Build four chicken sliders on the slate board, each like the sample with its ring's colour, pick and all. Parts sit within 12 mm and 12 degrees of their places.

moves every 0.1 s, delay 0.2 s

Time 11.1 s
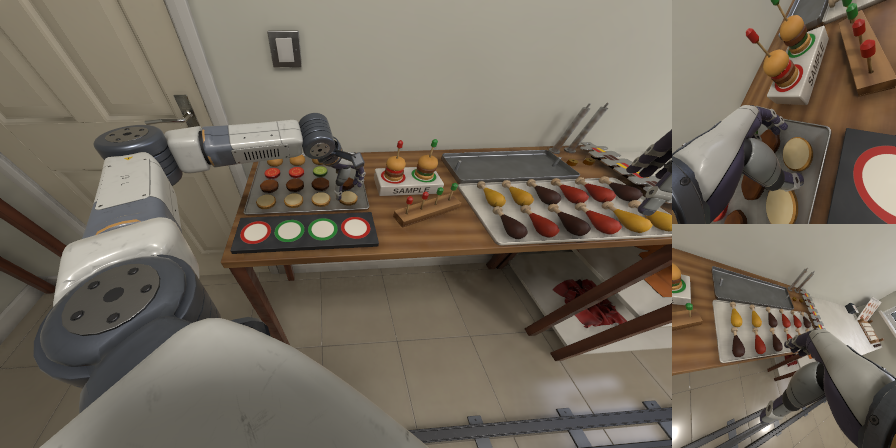C547 R616552321500600500561500579096t515488623i521606624m504606625r487607622l472604602e628540231 L510606387500600500434500425072t515496624i523410625m506410625r490460567l479461559e415554342 E538547

R500500500 L500514499
L500510499
L500507500
L500504500
hold
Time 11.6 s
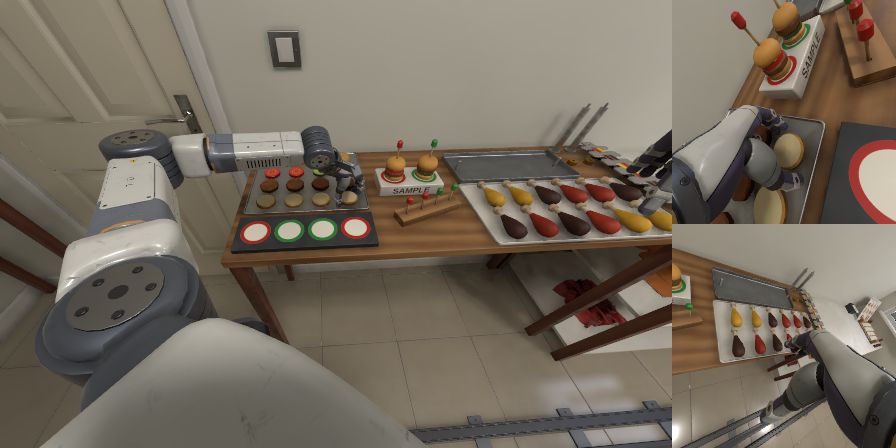C547 R616552321500600500561500579096t515488623i521606624m504606625r487607622l472604602e628540231 L510613387500600500434500425072t515497624i523410625m506410625r490460567l479461559e415556342 E538547

Lm501499500
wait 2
L500501500t500495500i500505500m500505500
L500499500
Li500505500
Lt500495500i500505500m500505500
Lt500496500i500505500m500505500
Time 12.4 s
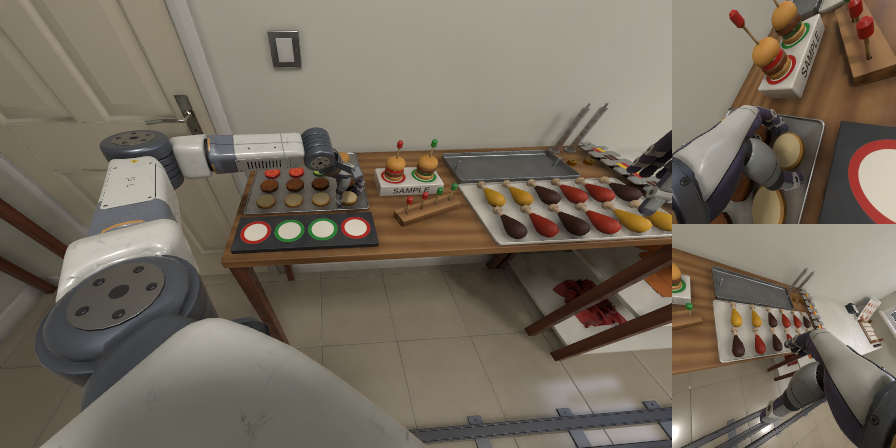C547 R616552321500600500561500579096t515488623i521606624m504606625r487607622l472604602e628540232 L510613387500600500434500425065t515494624i523414625m506413625r490460567l479461559e415556342 E538547

Lt500496500i500505500m500505500
Lt500496500i500505500m500505500
Lt500501500i500505500m500505500
Lt500499500i500501500m500500501r500500499
Lt500493500i500501500m500501500r500499498l500500499
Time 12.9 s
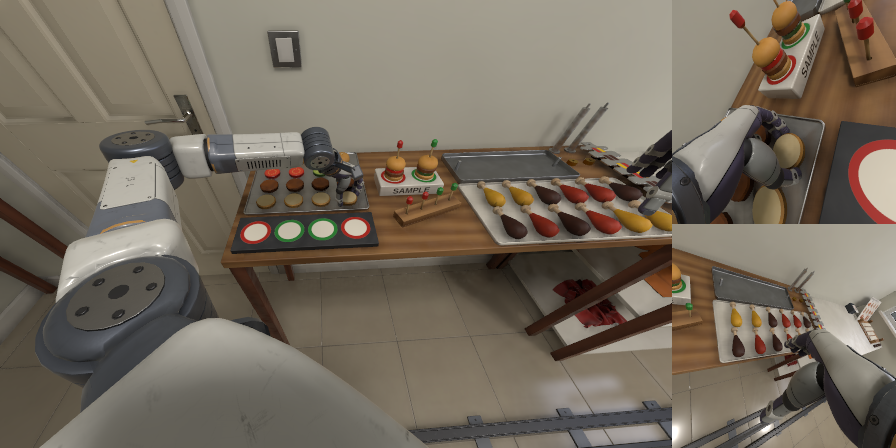C547 R616552321500600500561500579096t515488623i521606624m504606625r487607622l472604602e628540231 L510613387500600500434500425054t515489624i523420625m506420625r490460567l479461559e415556342 E538547

Lr500500497l500500497
L500497498i500502500m500503499r500500497
L500492496i500504499m500504499r500500497
L502486487r500500497l501499498
L504484472r500500497l501499498
L506485457
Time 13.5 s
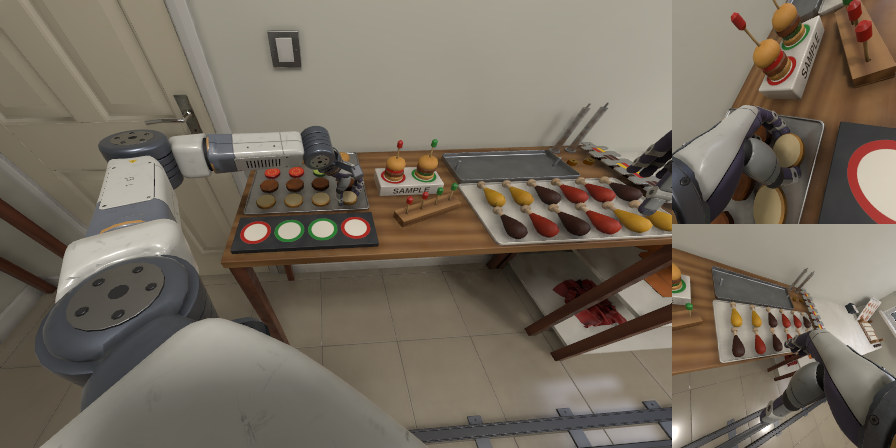C547 R616552321500600500561500579096t515488623i521606624m504606625r487607622l472604602e628540231 L510612386500600500434500425052t515487625i524421626m506420625r490460563l479461557e415556342 E538547

L507487447e497494499
L508492447t501494499i500502500r500499499l500499499
L507497453
L505503464
L503508478
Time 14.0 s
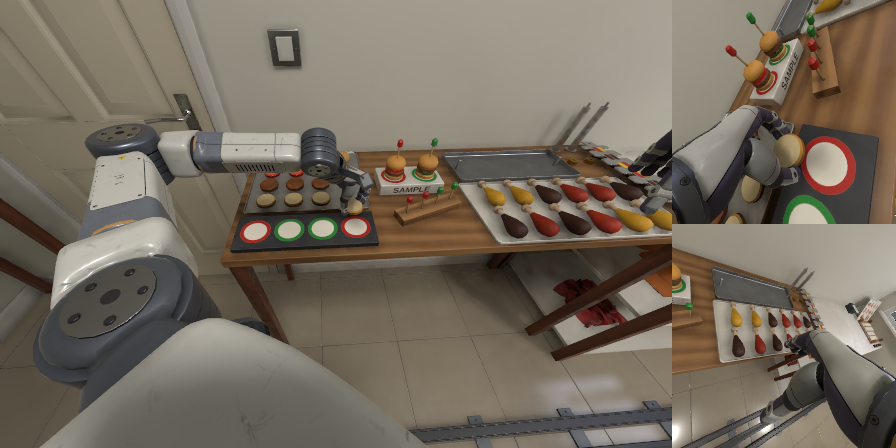C547 R616551321500600500561500579096t515488623i521606624m504606625r487607622l472604602e628540232 L513604366500600501434500425050t515487625i524422625m506422625r490460560l479460554e413553341 E538547

L501508489
hold
L500501499t500495500i499504500m500503500r499499499
hold
hold
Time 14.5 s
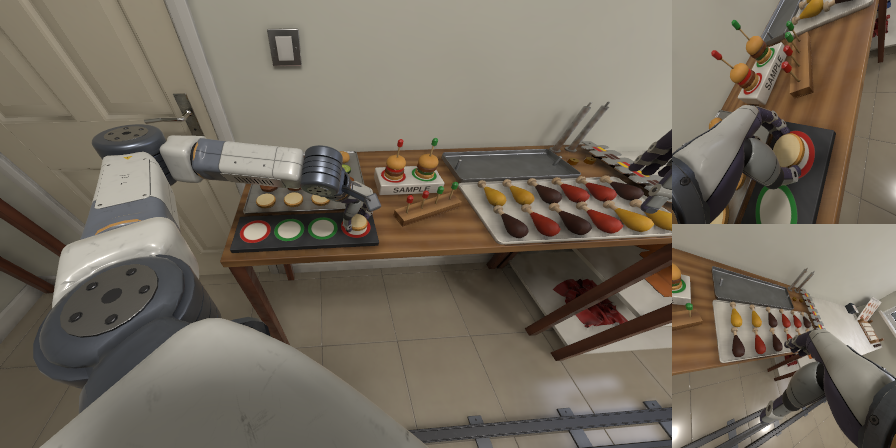C547 R616551321500600500561500579096t515488623i521606624m504606625r487607622l472604602e628540232 L514607355500600500434500425049t516486624i524422625m506422625r490459560l479459554e414554342 E538547

L500504499
L499508499
L499507499
hold
hold
Lt500496500i500502500
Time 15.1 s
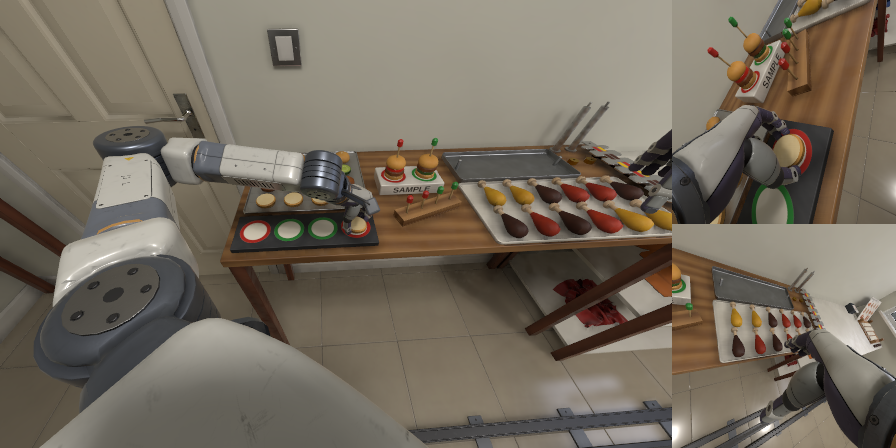C547 R616551321500600500561500579096t515488623i521606624m504606625r487607622l472604602e628540232 L514609355500600500434500425048t515486624i523423625m506422625r490458559l479459554e414555342 E538547

L500499500t500499500i500501500m500501500
Lt500501500i500499500m500499500
L500498500t500503500i500497500m500496500
L499494501t500505500i500494500m500494500
L496490504t500511500i500488500m500488500r500501503l500500502
L488489515t500508500r500502503
L479491526r500502504l501502503
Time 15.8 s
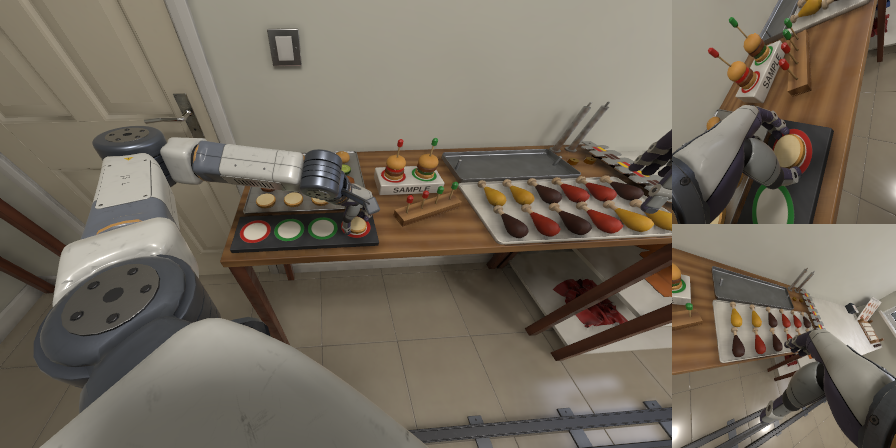C547 R616551321500600500561500579096t515488623i521606624m504606625r487607622l472604602e628540232 L514608355500600500434500425054t515489624i523420625m506419625r490458559l479459554e414554342 E538547

L471493536m500498500r500501503l501502503
L467495541
L465499544r500500502l500500502
L466502543l500500502
L470505537r500499501
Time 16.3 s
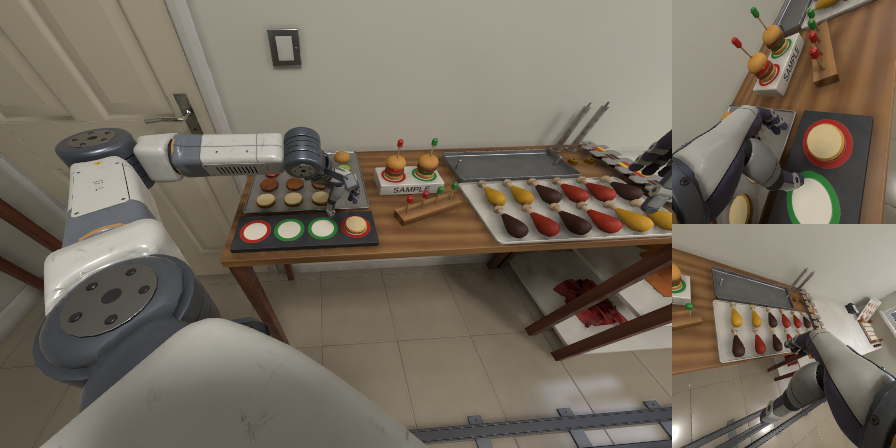C547 R616551321500600500561500579096t515488623i521606624m504606625r487607622l472604602e628540232 L505604366500600500434500425072t515497624i523410625m506410625r490461564l479461557e405553335 E538547

L476507529r500499501
L484509519
L492509510
L497506504
hold
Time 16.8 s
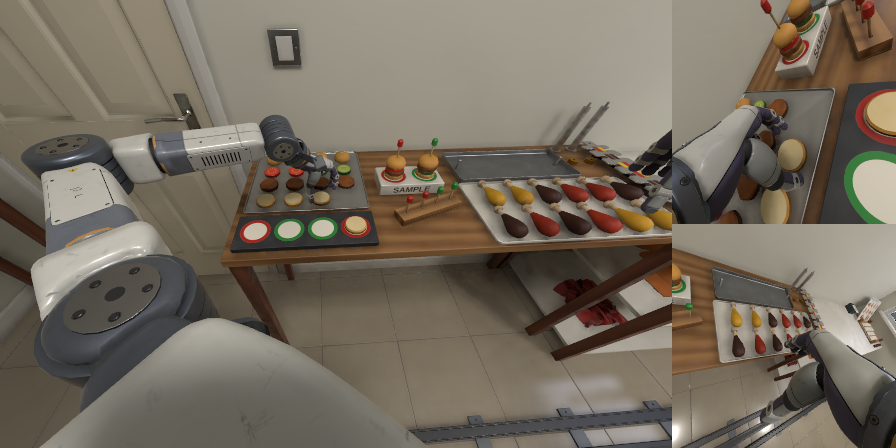C547 R616551321500600500561500579096t515488623i521606624m504606625r487607622l472604602e628540232 L490606384500600500434500425072t515497624i523410625m506410625r490460566l479461559e399553330 E538547

hold
hold
L500506500t500495500i500505500m500505500
L500512500
L500513500t500495500i500505500m500505500
L500508500t500496500i500505500m500505500
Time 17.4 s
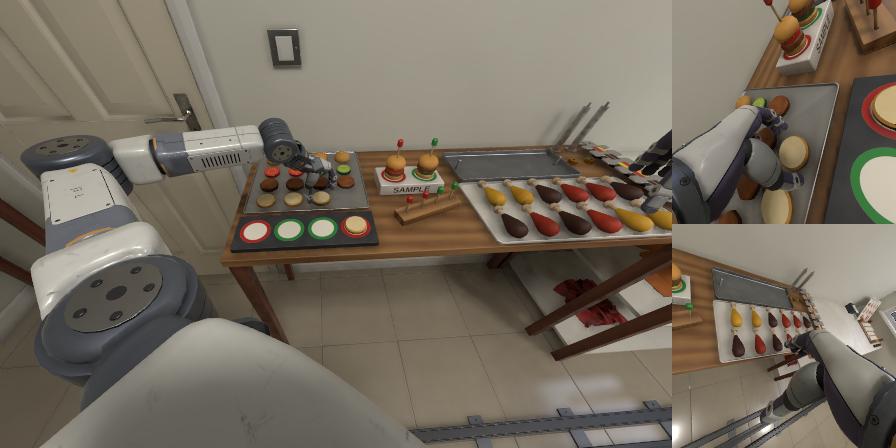C547 R616551321500600500561500579096t515488623i521606624m504606625r487607622l472604602e628540232 L489608385500600500434500425071t515496624i523411625m506410625r490460566l479461560e399553330 E538547

L500504500t500496500i500505500m500505500
L500502500t500496500i500505500m500505500
Lt500496500i500505500m500505500
Lt500496500i500505500m500505500
Lt500498500i500501500m500501500
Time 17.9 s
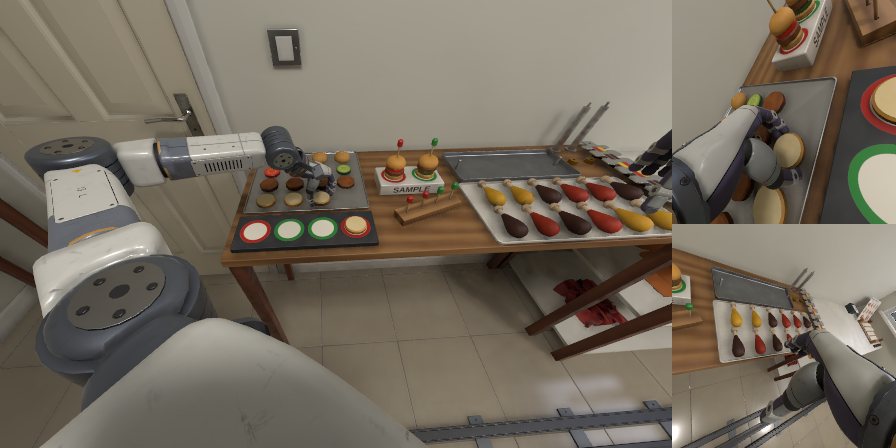C547 R616551321500600500561500579096t515488623i521606624m504606625r487607622l472604602e628540232 L489612385500600500434500425056t515489624i523419625m506419625r490460566l479461560e399553330 E538547

Lt500494500i500501500m500502499r500500498l500500498
Lm500501499r500500497
L500497499t500493500i500503500m500503500l501500497
L500493498m500503500r500500497
L501489491r500500497l501499498
L502487480m500504499l500500498
L503486467
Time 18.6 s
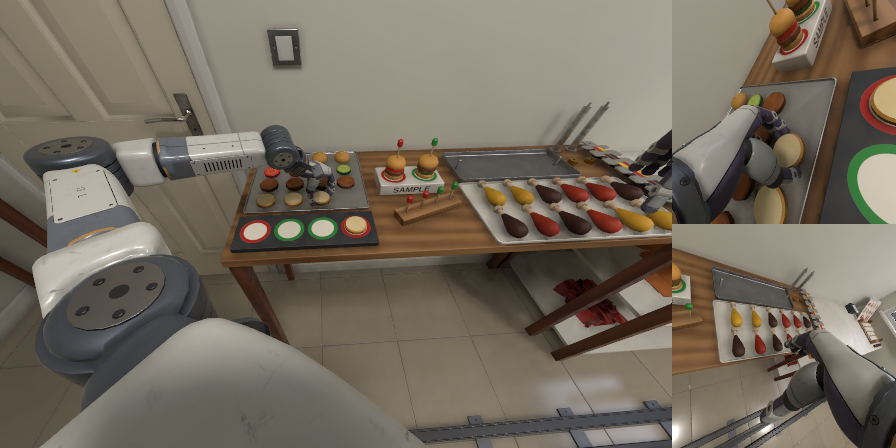C547 R616551321500600500561500579096t515488623i521606624m504606625r487607622l472604602e628540232 L489612385500600500434500425052t515487625i523421625m506420625r490460563l479461557e399553330 E538547

L504487456r500499498l500499498
L505490451
L505494450
L505499455499500500500t501494499i500503499r500499499
L503506465
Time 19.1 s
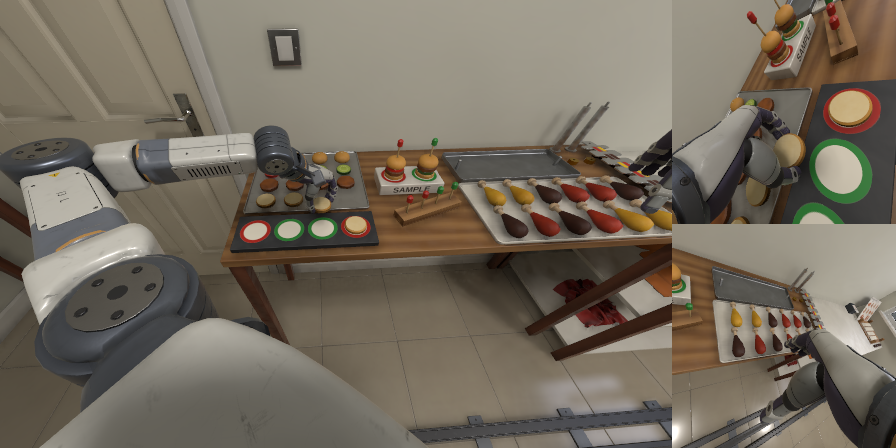C547 R616551321500600500561500579096t515488623i521606624m504606625r487607622l472604602e628540232 L490605369500600501434500425050t515487625i523421626m507421625r490459559l479459554e395552325 E538547

L502511477
L501512490
L501509497
L500505500
L500502500
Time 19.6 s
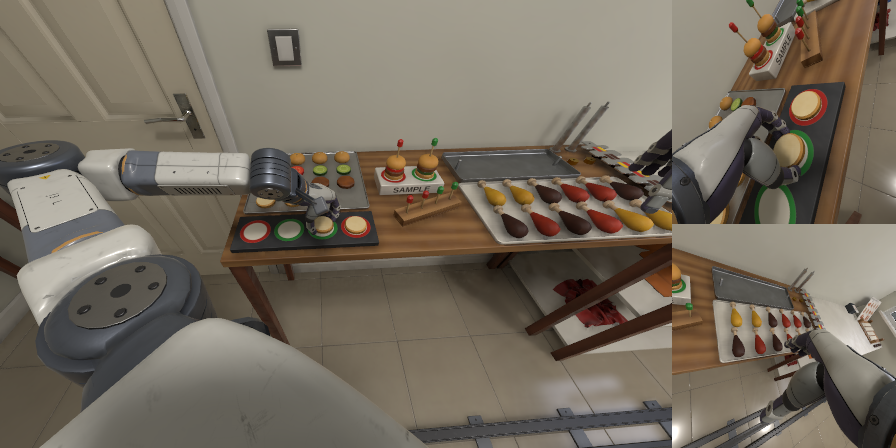C547 R616551321500600500561500579096t515488623i521606624m504606625r487607622l472604602e628540232 L492607353500600500434500424049t516486624i524422625m507422625r490458559l479459554e393552323 E538547

hold
hold
Lt500497500i500502500m500501500
L500499500t500501500i500499500m500499500
L500498500t500502500i500498500m500498500
L500497500t500504500i500495500m500496500
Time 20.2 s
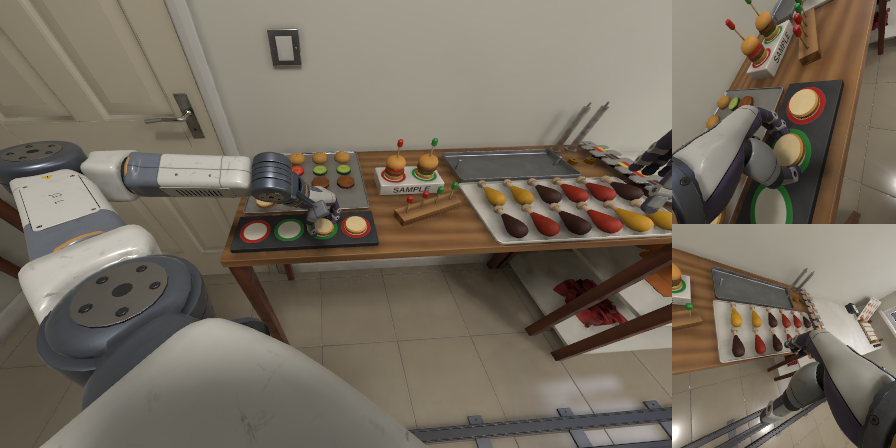C547 R616551321500600500561500579096t515488623i521606624m504606625r487607622l472604602e628540232 L492609353500600500434500425049t516486624i524422625m507422625r490458559l479459554e394552323 E538547

L500493500t500510500i500490500m500489500r500500502l500500501
L499487502t500510500i500490500r500501504l500502503
L492482511t500507500r500501505
L483480522r500501505l500501504
L473486535r500500502l501501502
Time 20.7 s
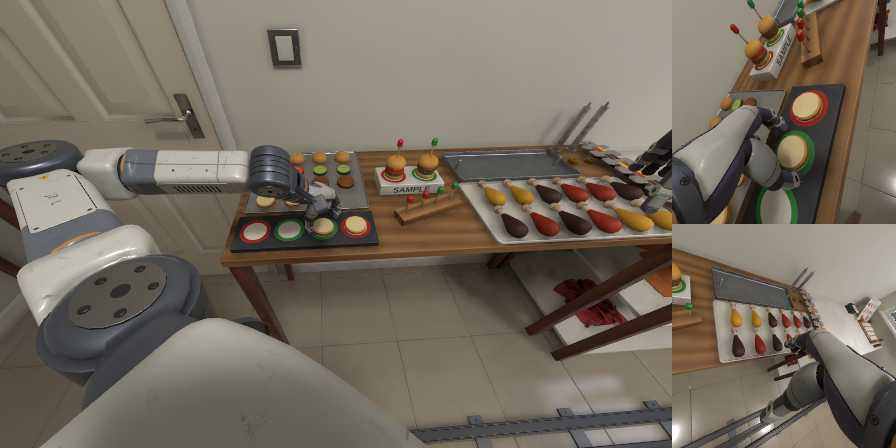C547 R616551321500600500561500579096t515488623i521606624m504606625r487607622l472604602e628540232 L492605354500600500434500425069t515496624i524412625m507411625r490459561l478460555e393552323 E538547

Re500500501 L467495542r500500502l501500502e488500483
L463503547l501500502e490501485
L465508546e493500490
L470512539l500500501e497499496
L476514531e499500499
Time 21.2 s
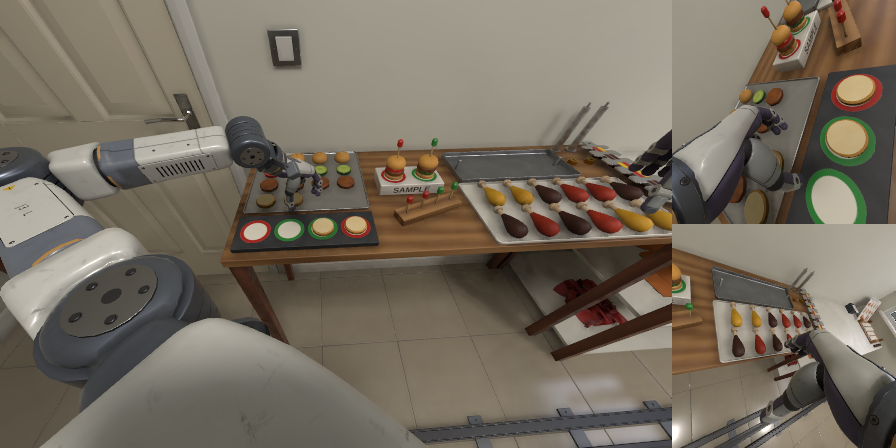C547 R616551321500600500561500579096t515488623i521606624m504606625r487607622l472604602e628540232 L477601372500600499434499425072t515497624i524410625m507410625r490460566l479461559e388551316 E538547

L484513520e499500499
L491511510e500500500
L497507504e500500501
L499503501e500501500
hold
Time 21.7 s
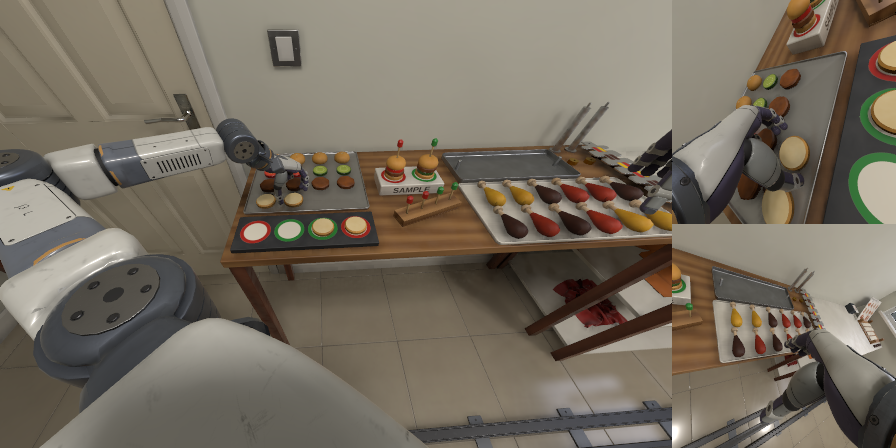C547 R616551321500600500561500579096t515488623i521606624m504606625r487607622l472604602e628540232 L468608384500600499434499425072t515497624i524410625m507410625r490460566l479461560e388551315 E538547

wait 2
L500506500t500494500i500507500m500505500
L500512500
L500513500i500507500m500505500
L500509500t500495500i500506500m500505500
Lt499495500i500506500m500505500
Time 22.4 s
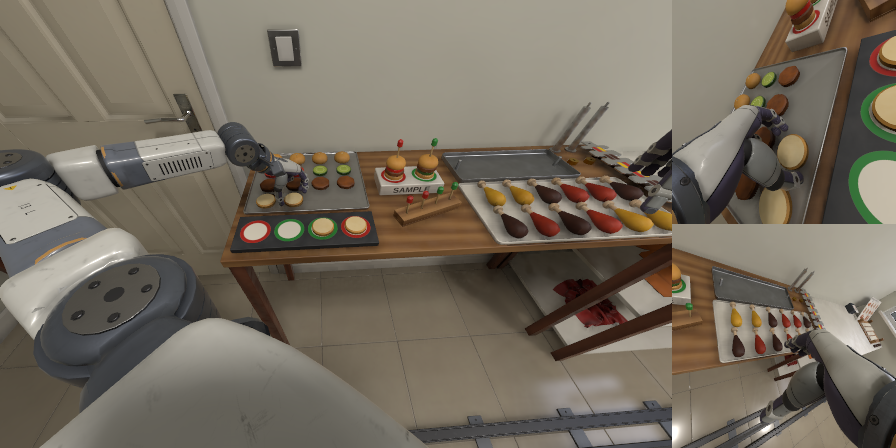C547 R616551321500600500561500579096t515488623i521606624m504606625r487607622l472604602e628540232 L468610384500600500434500425064t515493624i524415625m507414625r490460566l479461560e388551315 E538547

L500502500t499495500m500505500
Lt499500500i500500501m500505500
Lt500501500m500505500
Lt500498500i500501500m500501500
Lt501492500i500503500m500501500r500500498l500499498
Lr500500497l501500497
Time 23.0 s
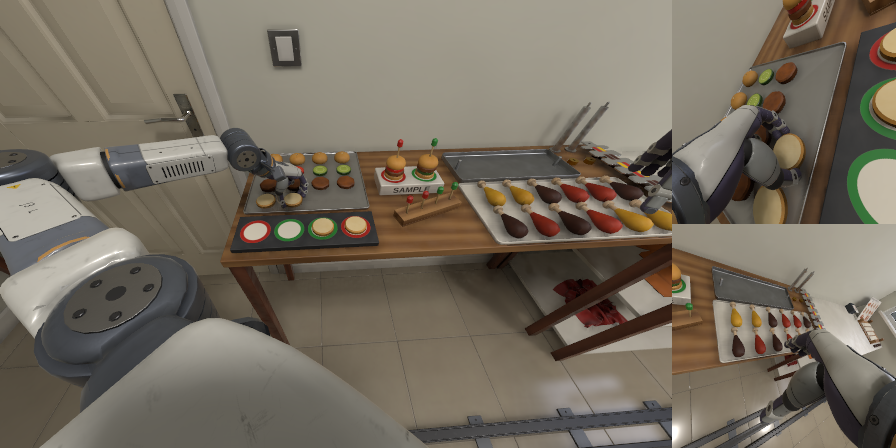C547 R616551321500600500561500579096t515488623i521606624m504606625r487607622l472604602e628540232 L468612384500600500434500425054t515490624i524420625m507420625r490460566l479461560e388551316 E538547

L500498499i500503500m500502500
L500493499i500504499m500503499r500500497l500500498
L501489492m500504499r500500497l500500498
L501486480
L502486467r499499498l500499498
L503487456
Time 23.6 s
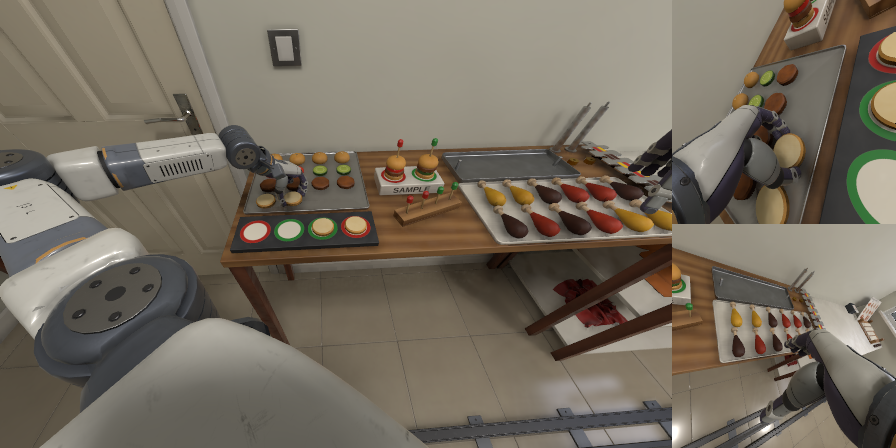C547 R616551321500600500561500579096t515488623i521606624m504606625r487607622l472604602e628540232 L468610383500600500434500425051t515488625i524422625m507421625r491460562l479461556e387551315 E538547

L503490451
L503494451e487500474
L503500457t500494499r500499499e491502479
L503506466
L502510478
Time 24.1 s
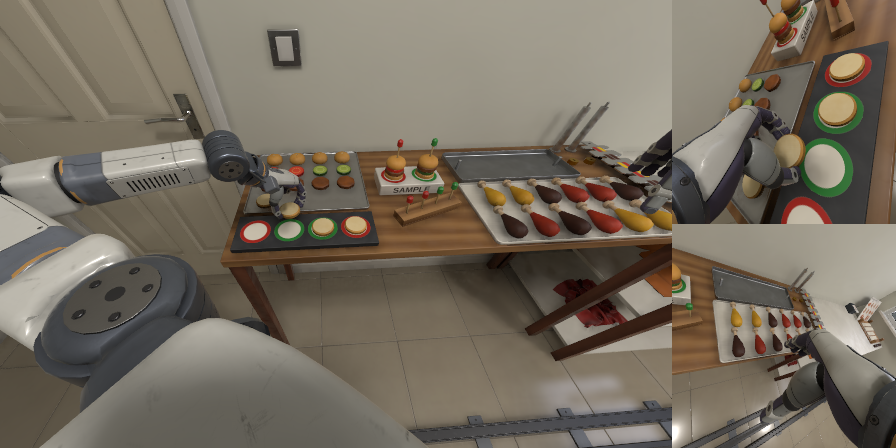C547 R616551321500600500561500579096t515488623i521606624m504606625r487607622l472604602e628540232 L469604362500600500434500424050t515487625i524423625m507422625r490459560l478460554e381550303 E538547

L501512489
L500510497
hold
hold
hold
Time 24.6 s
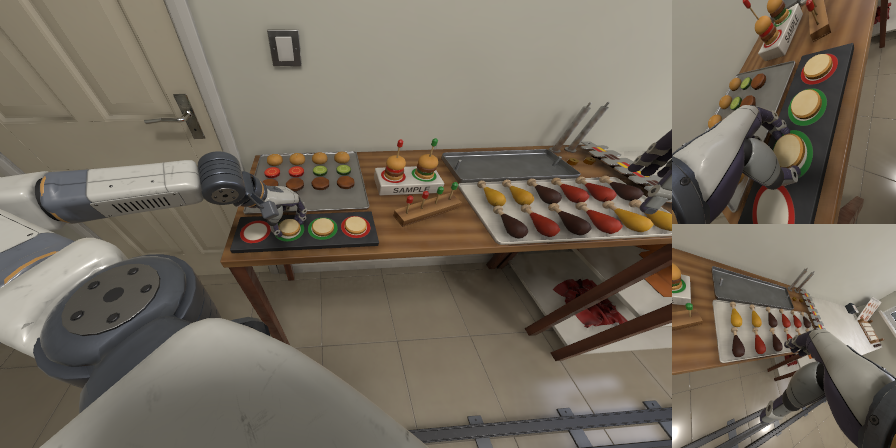C547 R616551321500600500561500579096t515488623i521606624m504606625r487607622l472604602e628540232 L470608352500600500434500425049t515486624i524423625m507422625r490458559l478460554e380550299 E538547

Lt500498500i500502500m500501500
L500499500t500501500i500500501m500501500
Lt500502500i500498500m500498500
L500497501t500504500i500495500m500495500
L499494502t500510500i500489500m500488500r500500502l500500501
L497490504i500489500r500500503l500500502
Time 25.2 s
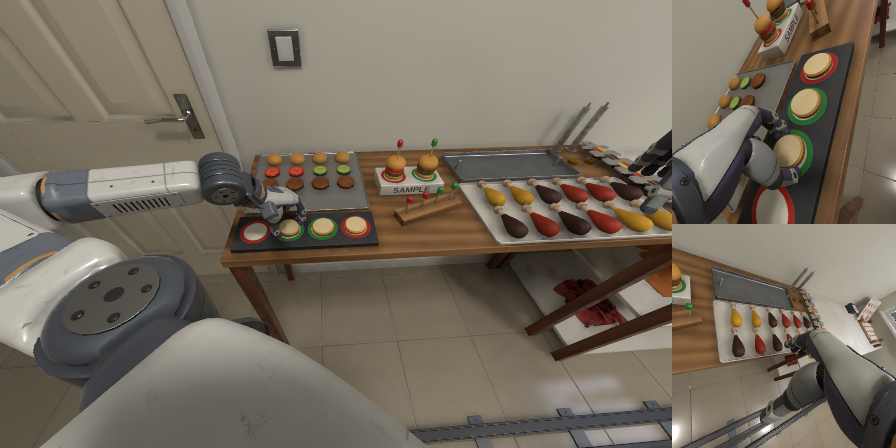C547 R616551321500600500561500579096t515488623i521606624m504606625r487607622l472604602e628540232 L470609352500600500434500425051t515488624i524422625m507421625r490458559l478460554e380550299 E538547

L489490514r500499503l500500503
L481491525t500502500r500500502l500500502
L473493536r500500502l500500502e498502496
L469496541r500500502
L467499544r500500502
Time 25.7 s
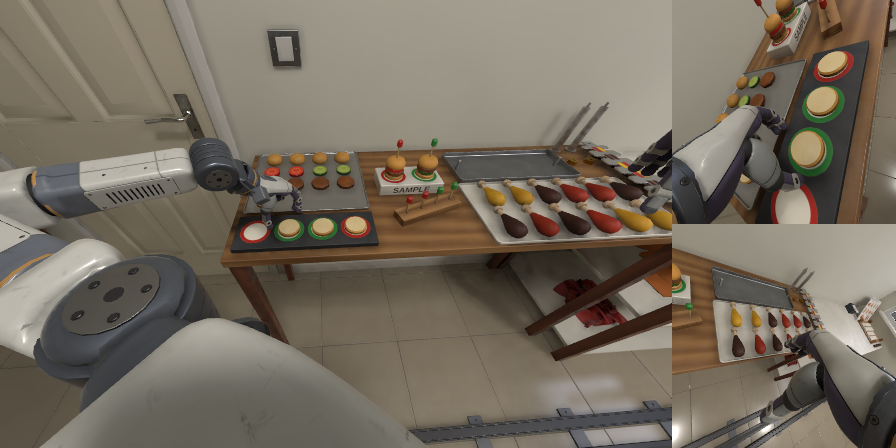C547 R616551321500600500561500579096t515488623i521606624m504606625r487607622l472604602e628540232 L466605358500600500434500425072t515497624i524410625m507410625r490458562l478460557e379549298 E538547

L469502542l501500501
L474505536r500501501
L479507528r500501501
L486509518l500501501
L492509510r500501501
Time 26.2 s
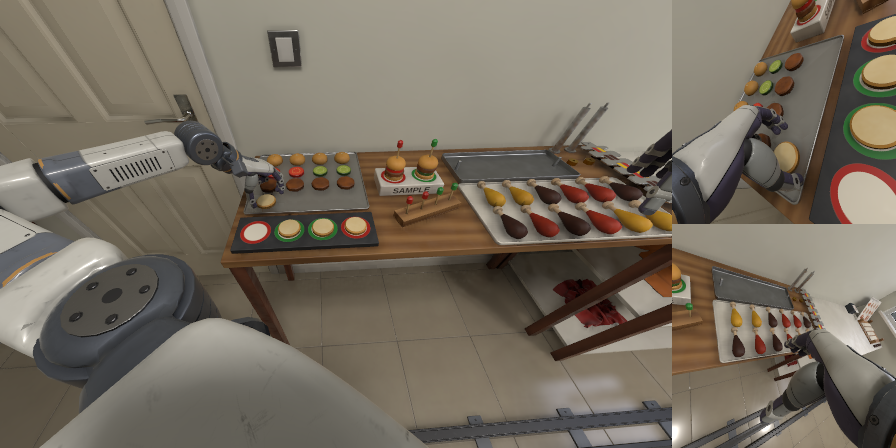C547 R616552321500600500561500579096t515488623i521606624m504606625r487607622l472604602e628540232 L450605379500600499434499425072t515497624i524410625m507410625r490459565l479460558e380550299 E538547

L497506504
L499502501
hold
hold
L500507499t500494500i500506500m500505500e500505501
L500513499e500503500
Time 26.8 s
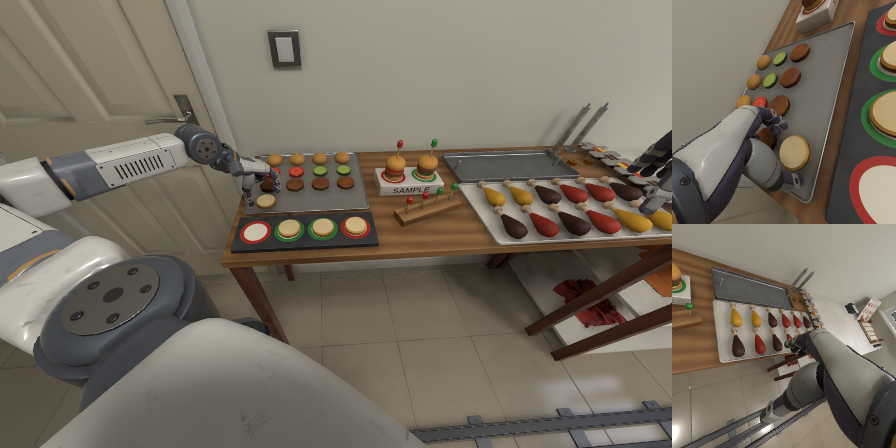C547 R616552321500600500561500579096t515488623i521606624m504606625r487607622l472604602e628540232 L447608383500600500434500425072t515497624i524410625m507410625r490460566l478461559e380550301 E538547

L500512500t500494500m500505500
L500508500t500495500i500505500m500505500
Lt500495500i500505500m500505500
L500502500t500495500i500505500m500505500
Lt500496500i500505500m500505500
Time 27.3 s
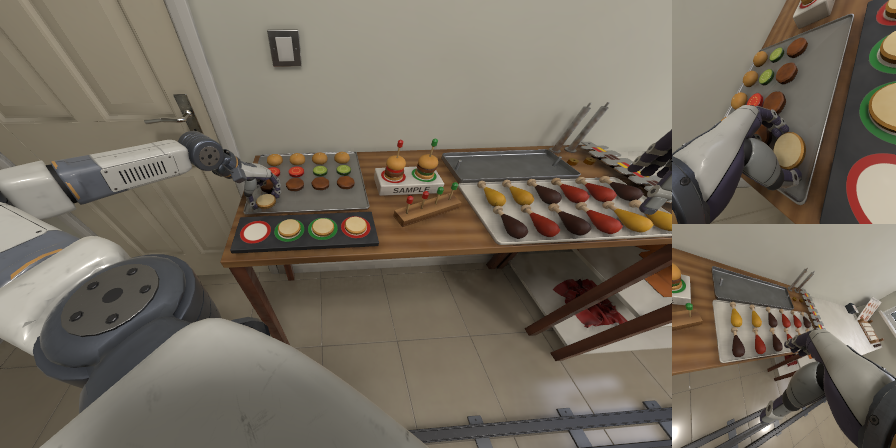C547 R616551321500600500561500579096t515488623i521606624m504606625r487607622l472604602e628540232 L447612382500600500434500425060t515490624i524416625m507416625r490460566l478461559e381550301 E538547

Lt500499500i500501500m499500500
Lt500494500i499502500m499502500r500500499l501500499
Lr500500497l501500497
Lt501493500i499503500
L500498500m500503500r500500497
L500493499t500494500i500504500r500500497l500500498
L500489491l500499498
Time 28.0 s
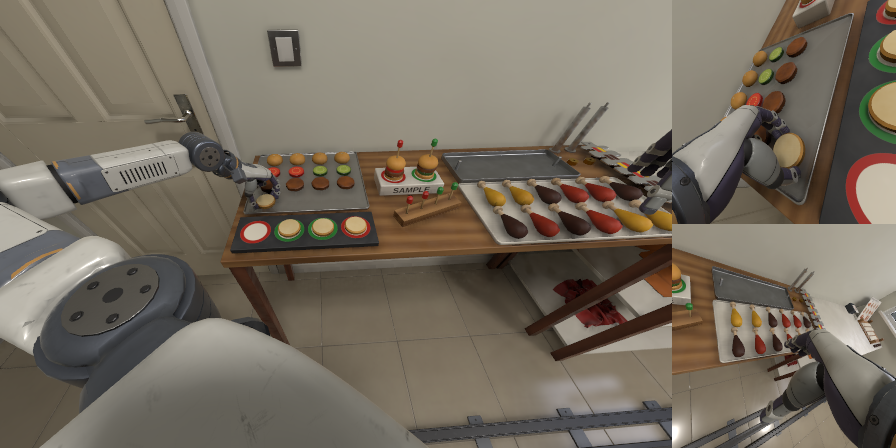C547 R616551321500600500561500579096t515488623i521606624m504606625r487607622l472604602e628540232 L447613382500600500434500425052t515487624i524420625m506419625r490460564l479461557e381550302 E538547

L500486479r500499498
L501486466
L501487456
L501490451r500499498l500500499e489500459
L500494450
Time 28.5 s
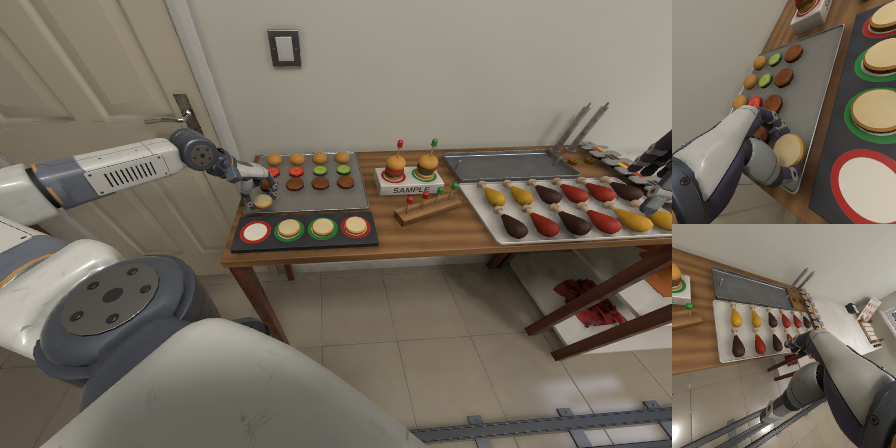C547 R616551321500600500561500579096t515488623i521606624m504606625r487607622l472604602e628540232 L447608375500600500434500425051t515486625i524421626m506420626r490459560l479460555e378550295 E538547

L500500455t500494499i500504499m501504499
L500506465
L501510477
L501512490
L500510498
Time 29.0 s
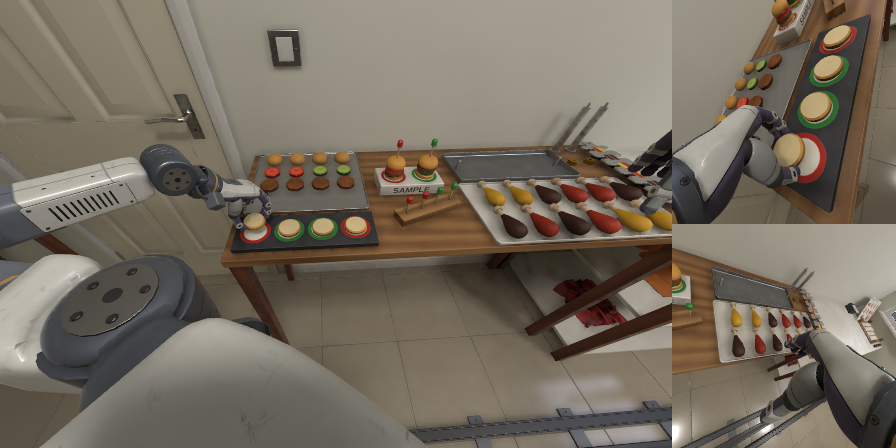C547 R616551321500600500561500579096t515488623i521606624m504606625r487607622l472604602e628540232 L448606353500600500434500424049t514486624i524422625m507421625r490458559l478460554e375548276 E538547

hold
hold
hold
Lt500497500i500501500m500501500
L500500500t500501500i500500501m500501500
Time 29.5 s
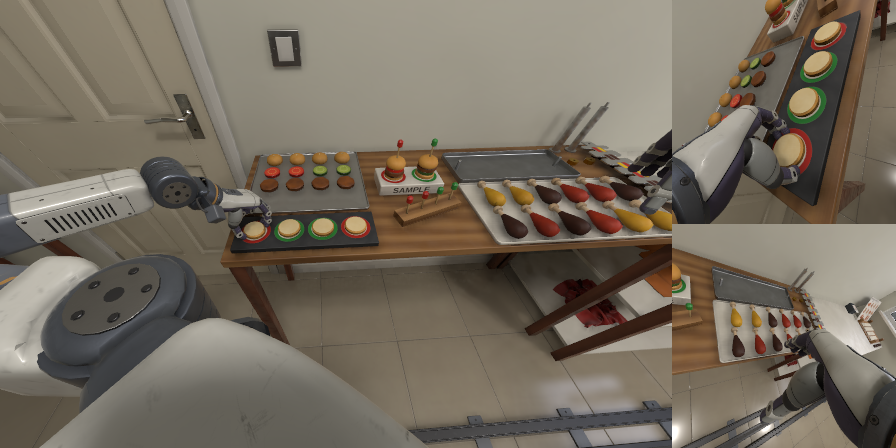C547 R616551321500600500561500579096t515488623i521606624m504606625r487607622l472604602e628540232 L448609350500600500434500425048t514485624i524422625m507422625r490458559l478460554e375548275 E538547

L500499500t500503500i500498500m500498500
L500498500t500505500i500496500m500495500
L500493500t500510500i500489500m500488500r500500502l500500501
L500487501i500489500r500500503l501501502
L500477504r500500504l501502503e499503499
L500471510t501503500m499498500l501502503
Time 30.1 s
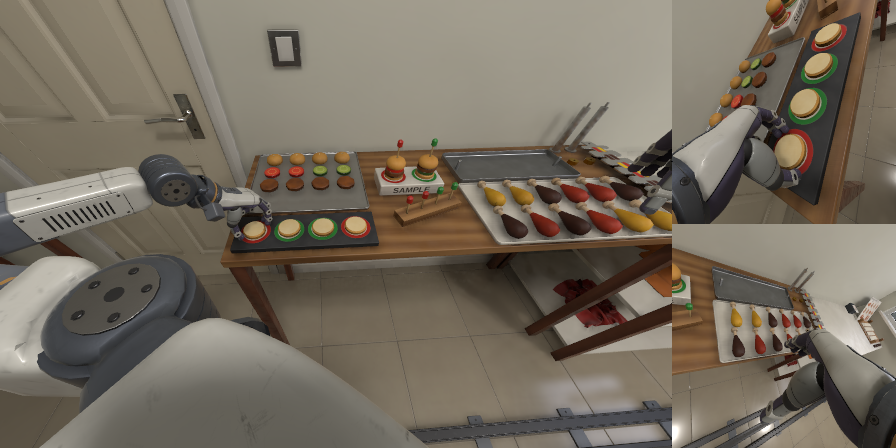C547 R616551321500600500561500579096t515488623i521606624m504606625r487607622l472604602e628540232 L448607350500600500434500425063t514493624i524415625m507414625r490458560l478460554e375548274 E538547

L499473526l500500502
L499482542r500500502l500500502
L499493553
L499502555l500500502
L498507556r500501501e512504544
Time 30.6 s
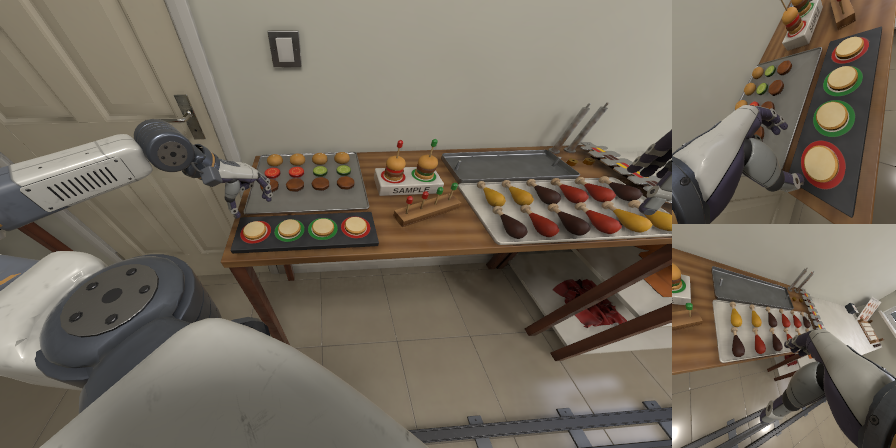C547 R616551321500600500561500579096t515488623i521606624m504606625r487607622l472604602e628540232 L447596362500600500434500425073t515497624i524410625m506410625r490458564l479461558e375548282 E538547

L498510554e514505542
L499514552r500501501e514506538
L499516548r500501501
L499516541
L499516532
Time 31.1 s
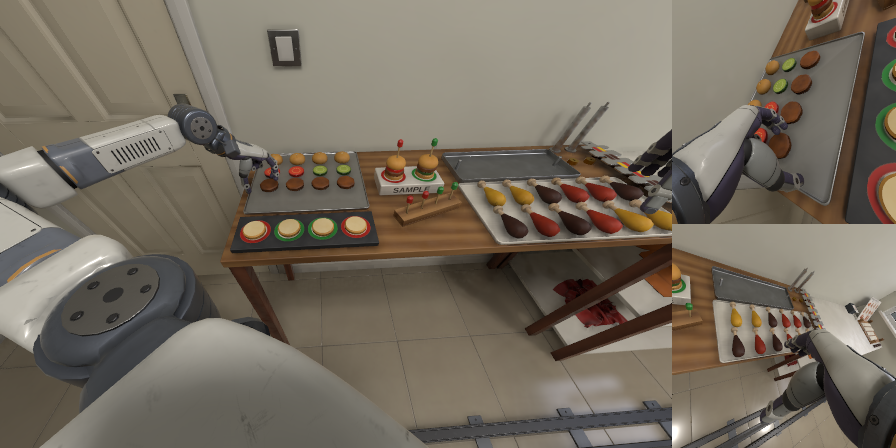C547 R616551321500600500561500579096t515488623i521606624m504606625r487607622l472604602e628540232 L447601389500600499434499425073t515497624i524410625m506410625r490459565l479461560e382550304 E538547

L499514520
L499511511
hold
L500502501
L500500500
